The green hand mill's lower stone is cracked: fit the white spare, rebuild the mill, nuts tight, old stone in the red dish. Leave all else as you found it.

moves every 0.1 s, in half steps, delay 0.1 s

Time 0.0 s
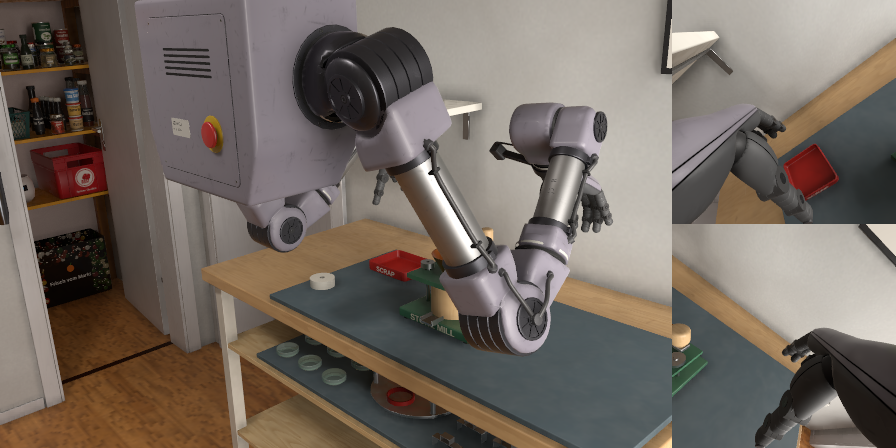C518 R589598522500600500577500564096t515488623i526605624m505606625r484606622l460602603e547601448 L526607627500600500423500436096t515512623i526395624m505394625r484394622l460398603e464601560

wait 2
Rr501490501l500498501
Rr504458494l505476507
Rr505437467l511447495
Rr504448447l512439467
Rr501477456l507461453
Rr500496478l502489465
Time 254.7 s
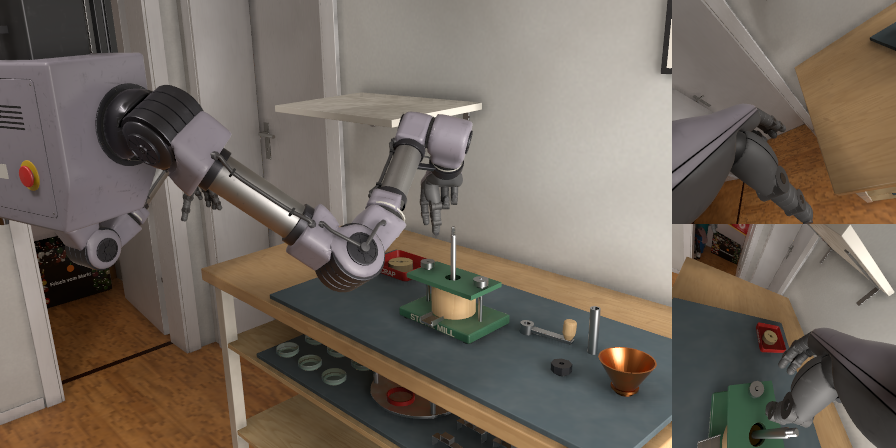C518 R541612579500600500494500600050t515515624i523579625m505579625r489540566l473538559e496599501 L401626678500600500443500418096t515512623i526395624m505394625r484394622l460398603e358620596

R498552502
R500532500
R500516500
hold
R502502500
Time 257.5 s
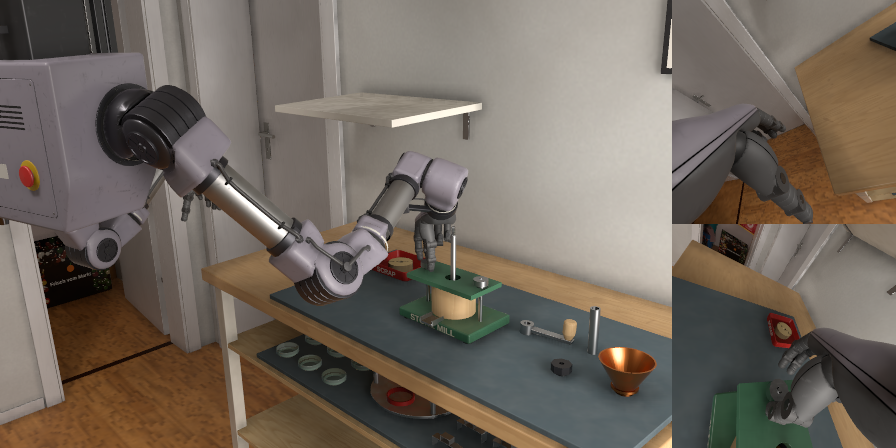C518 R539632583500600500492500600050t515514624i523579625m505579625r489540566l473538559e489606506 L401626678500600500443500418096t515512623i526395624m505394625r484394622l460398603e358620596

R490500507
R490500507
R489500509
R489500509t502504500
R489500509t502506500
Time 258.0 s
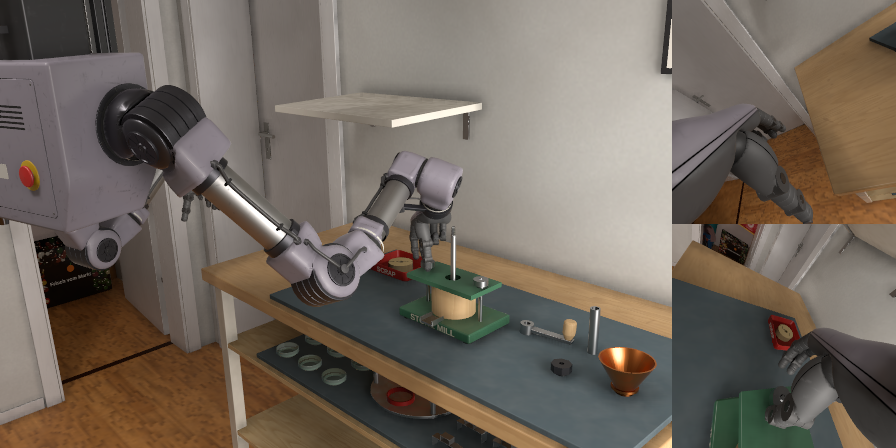C518 R537632585500600499492501600055t514510624i523579625m505579625r489540566l473538559e487608507 L401626677500600500443500418096t515512623i526395624m505394625r484394622l460398603e358620596

R489500511
R491500514t502508500
R495500516t502509500
R497498516t501510500
R499498516t499510500
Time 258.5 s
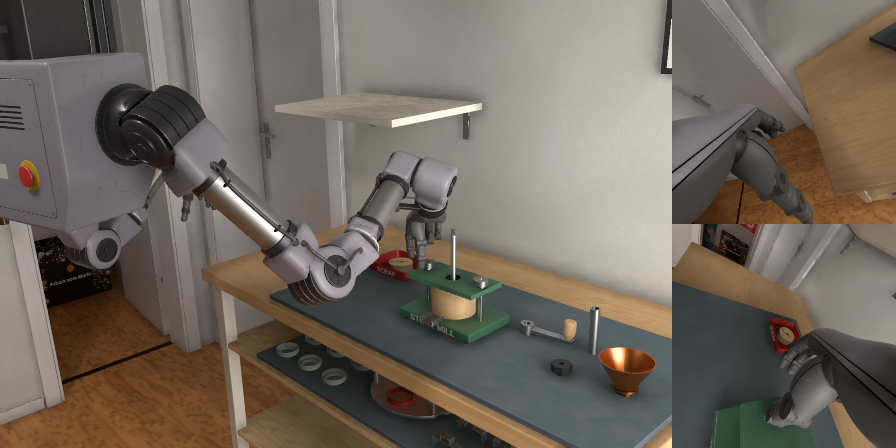C518 R535632588500600499492501600052t518512625i523579625m505579625r489540566l473538559e485609510 L401626677500600500443500418096t515512623i526395624m505394625r484394622l460398603e358620596

R501498514
R503500514t497507499
R505500512t496504499
R507498512t495502499
R511498511t495500499
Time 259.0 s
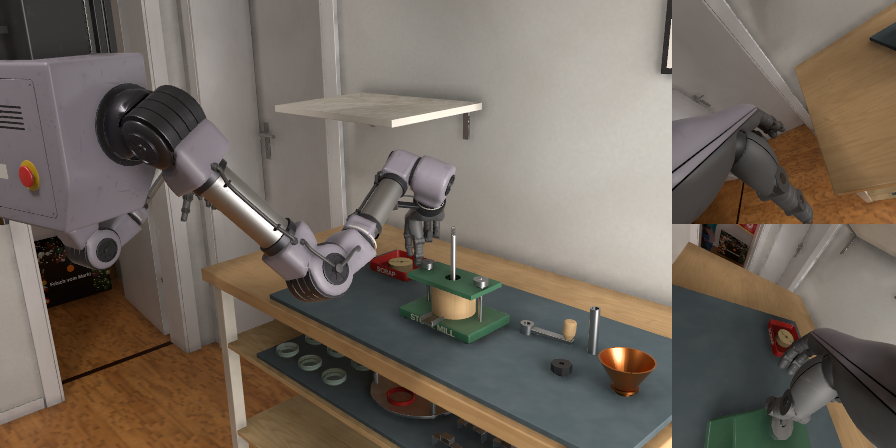C518 R535632591500600500492500600044t518520624i523579625m505579625r489540566l473538559e485609513 L401626678500600500443500418096t515512623i526395624m505394625r484394622l460398603e358620596

R512500509t495498500
R512500507t496496500
R514500505t496495500
R516500503t497494500
R516500501t497493500
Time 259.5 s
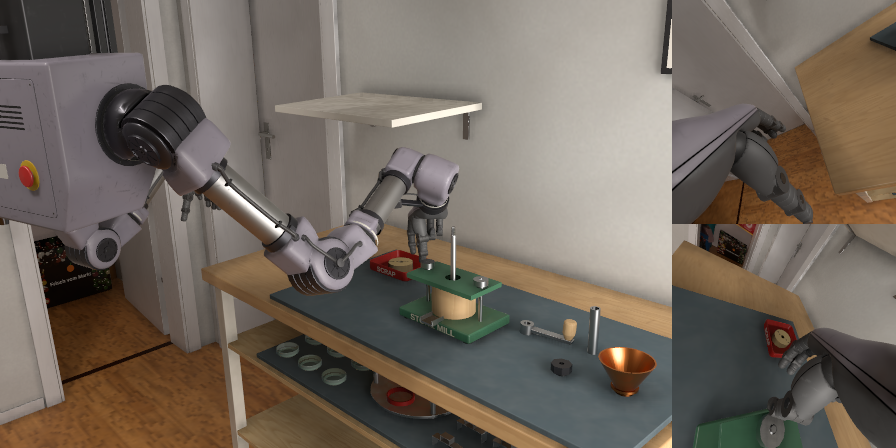C518 R537632593500600500492500600045t515520624i523579625m505579625r489540566l473538559e486607517 L401626678500600500443500418096t515512623i526395624m505394625r484394622l460398603e358620596

R514502499t497492500
R514502495t497492501
R514502493t498492501
R515502491t498491501
R513502489t499491500
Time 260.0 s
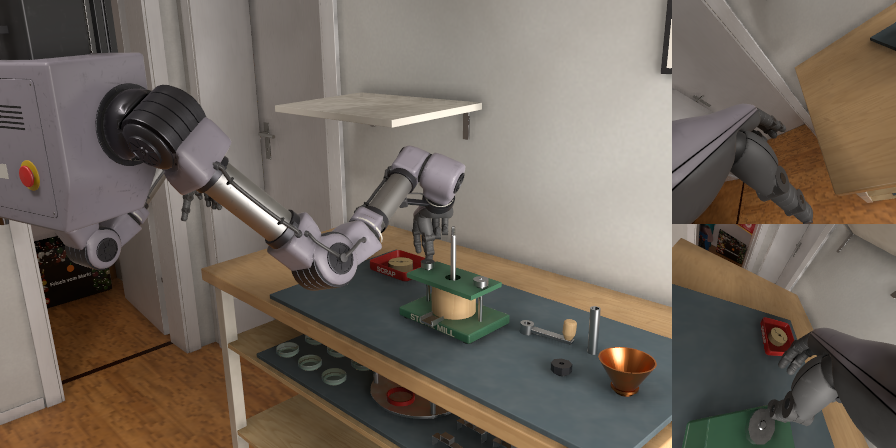C518 R541632593500600500492500600047t513517624i523579625m505579625r489540566l473538559e487605518 L401626678500600500443500418096t515512623i526395624m505394625r484394622l460398603e358620596

R511502487t500491500
R511502485t501491500
R509502482t501491500
R505504482t502491500
R503504484
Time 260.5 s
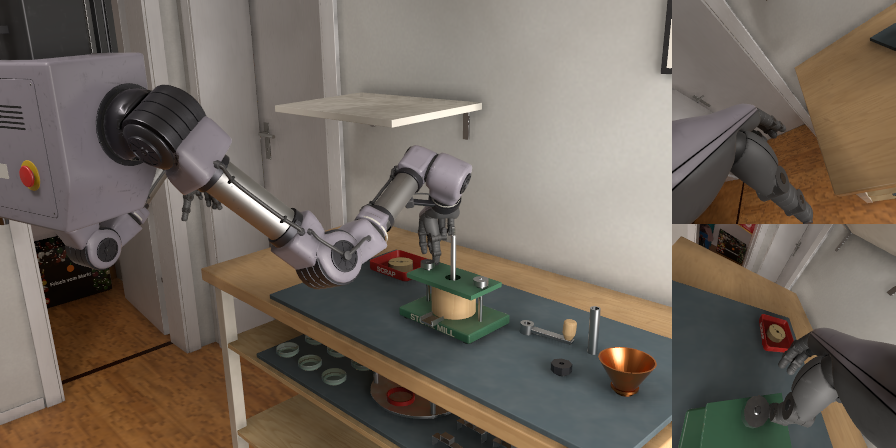C518 R543631591500600500491500600052t512512624i523579625m505579625r489540566l473538559e489604516 L401626678500600500443500418096t515512623i526395624m505394625r484394622l460398603e358620596

R501504484t503495500
R499502484t504496500
R497502486t504498500
R497500488t504501500
R495500490t502503500
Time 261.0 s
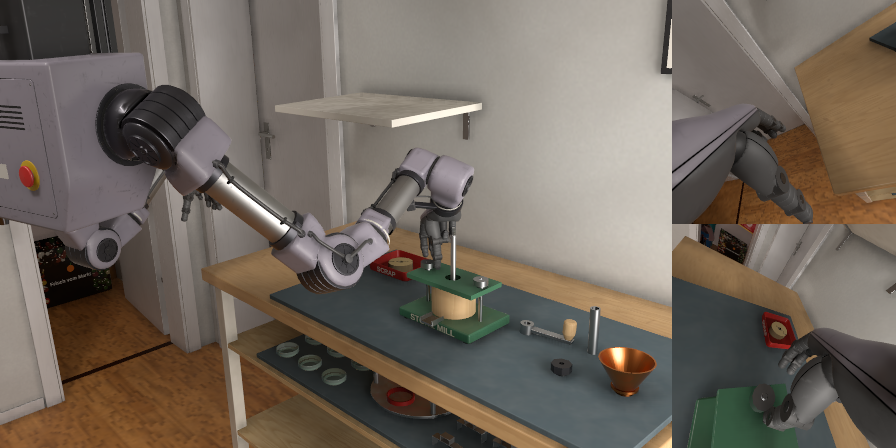C518 R543632587500600500491500600057t515507624i523579625m505579625r489540566l473538559e489605512 L401626677500600500443500418096t515512623i526395624m505394625r484394622l460398603e358620596

R495500490t502505500
R493500490t501505500
R490500491t501505500
R488502493t501505500
R488502495t502505500
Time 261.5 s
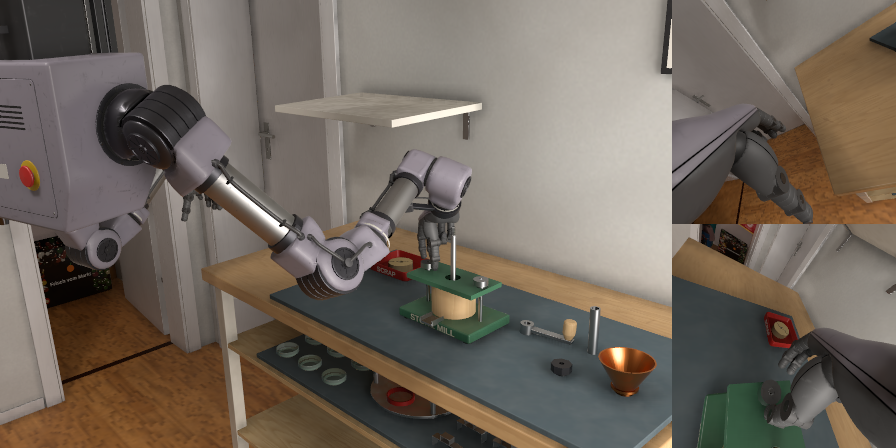C518 R541632585500600500491500600053t515511624i523579625m505579625r489540566l473538559e489606508 L401626677500600500443500418096t515512623i526395624m505394625r484394622l460398603e358620596

R488500497t501506500
hold
R496500500t501505500
Rt501505500
Rt501506500
Rt501503500i500499500m500499500
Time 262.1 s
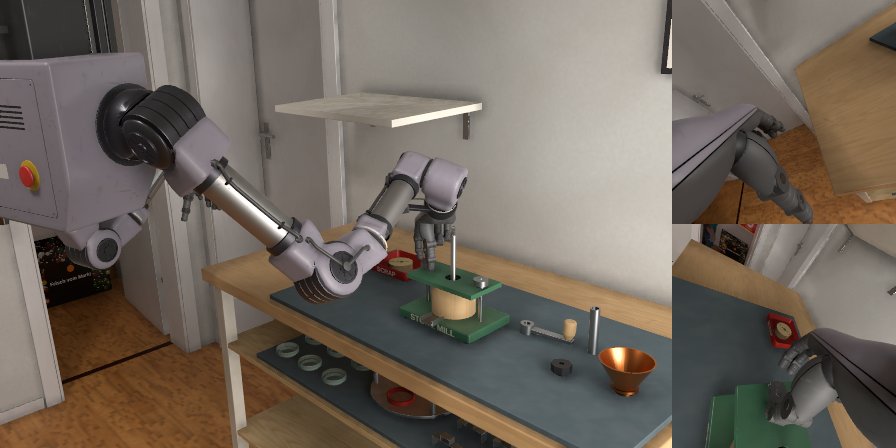C518 R539632584500600500492500600051t515513624i523579625m505579625r489540566l473538559e488607507 L401626677500600500443500418096t515512623i526395624m505394625r484394622l460398603e358620596

R500500498502492500500t500501500i500496500m500496500
R500500494502482500500t500505500i500498501m500498500
R501500488500472500500t501511499i500497500m500496499r500500498l500500498
R501500486500468500500t501517497i500495499m500495498r500500497
R501500486500470500500t501515497i500494499m500494498r500500497l500500497
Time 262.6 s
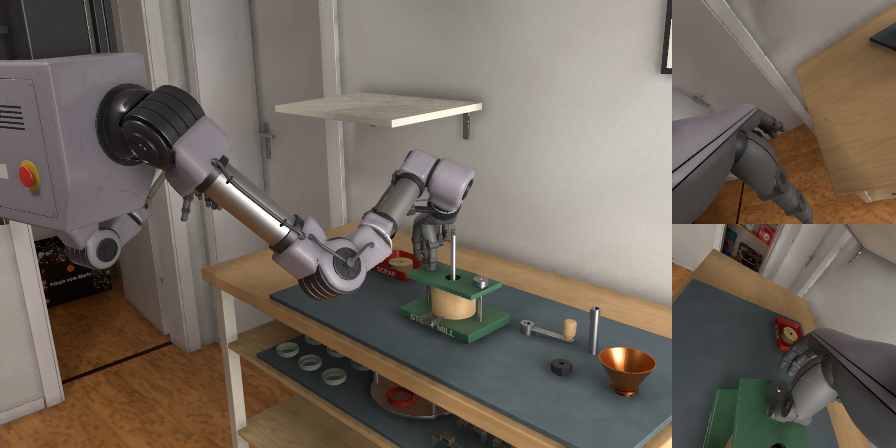C518 R539632582500600500474500597039t516521624i523575625m505574624r489540564l473538558e491604507 L401626678500600500443500418096t515512623i526395624m505394625r484394622l460398603e358620596

R501500488500474500500t499498500i500500501m500501501r500500502l500500502
R500500494500484500500t499493502i500502501l500500502
R500498500500494500500t499491502
R500500500t500496501
hold
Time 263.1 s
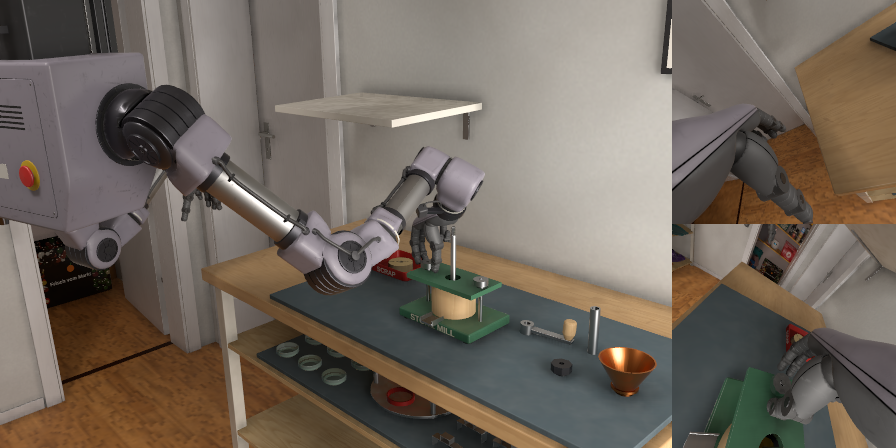C518 R539632580500600500463500593042t515518625i523574626m505575625r489540566l473538559e493602507 L401626678500600500443500418096t515512623i526395624m505394625r484394622l460398603e358620596

Rt500501500
hold
Rt500505500i500496500m500497500
Rt500508500i499493500m500493500
Rt500511500i499490500m500490500
Rt500505500i499494500m500489500
Rt500505500i499494500m500495500
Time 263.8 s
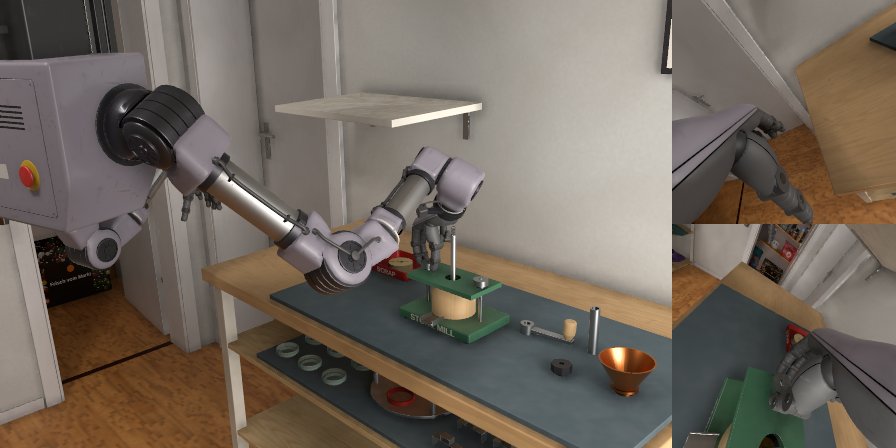C518 R540632580500600500463500593025t515527625i522567626m505567625r489540566l473538559e493603507 L401626678500600500443500418096t515512623i526395624m505394625r484394622l460398603e358620596

Rt500506498i500496499m500498499
Rt502524492i499488496m500491495r500500498l500500498
Rt504538483i498481493m500484492r500500497
Rt505540481i498479492m500482491l500500497
Rt505541480i498478491m500480491r500500497
R500498500500510500500t505539481r500500497l500500498
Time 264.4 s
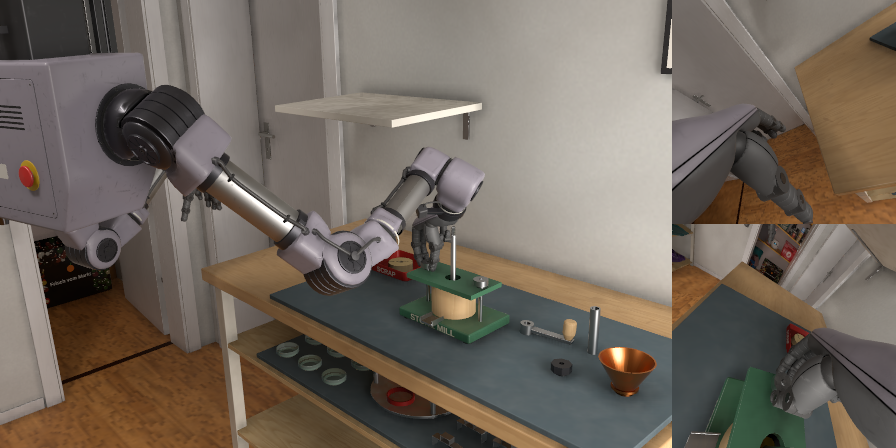C518 R539632580500600500463500593020t515530624i522565625m505565625r489540563l473538556e493603507 L401626677500600500443500418096t515512623i526395624m505394625r484394622l460398603e358620596

R500498502500530500500t505538482i498479492m500481491l500500498
R502500502500546500500t505535484i498481493m500482492r500500497l500500498
R502500502500552500500t505533486i499483494m500484493l500501498
R502498500500552500500t504530488i499484495m500485494r500501497l500501498
R502500500500554500500t504528489i499485495m500486494r500501497l500501498
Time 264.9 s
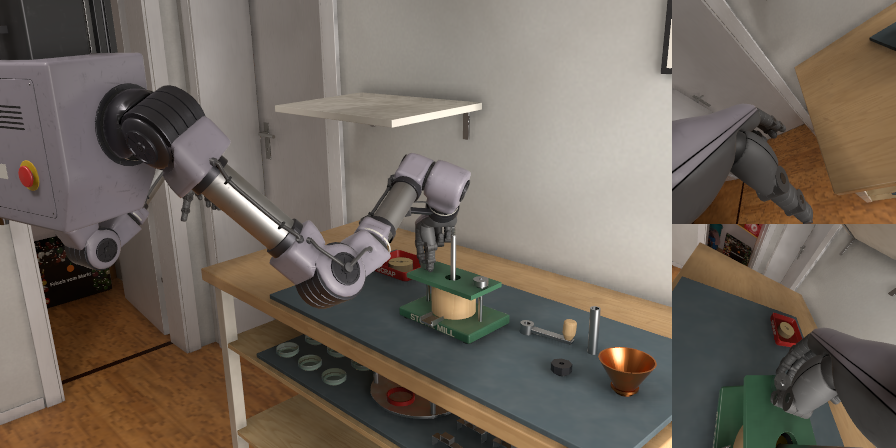C518 R539632580500600500499500600021t515529624i522565625m505565625r489540559l473538553e488607501 L401626677500600500443500418096t515512623i526395624m505394625r484394622l460398603e358620596

R502500502500552500500t504527490m500487495l500501498
R502500502500552498500t503526491i499486496r500501498
R502500502500552498500t503525491m500488495l500501499
R502500500500554500500r500502499l500501499
R504500500498554500500t503525491i499487496
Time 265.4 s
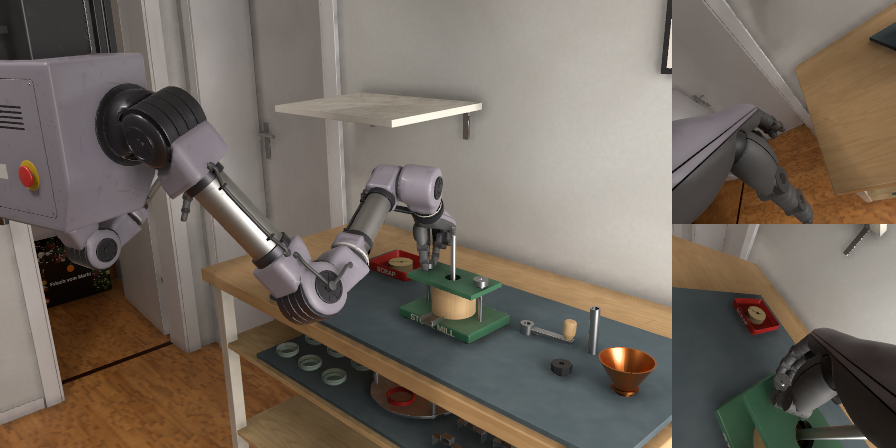C518 R539632580500600501540499592021t515529624i522564626m505564625r488542556l472540551e482612500 L401626677500600500443500418096t515512623i526395624m505394625r484394622l460398603e358620596

R504500500498552500500
R502500500498552500500t502526490
R502500500498552500500t503527490i499486495
R504500500498554500500
R504500500498554500500t503529489m500487495
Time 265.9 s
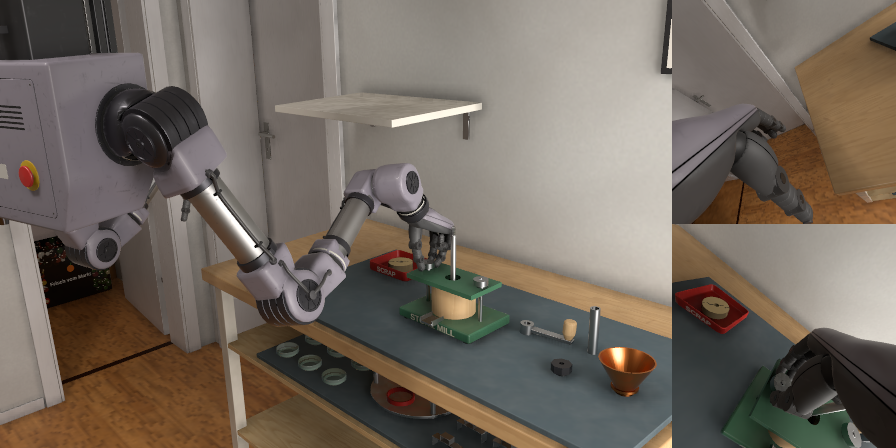C518 R539632581499600500581500559021t515528624i522564625m505564625r488543555l472540551e471618511 L401626678500600500443500418096t515512623i526395624m505394625r484394622l460398603e358620596

R504498500498542498500t503530489i499485495
R502498500498522498500t503531488
Rt504530488
hold
R504500498500500500500t504529489i499486495
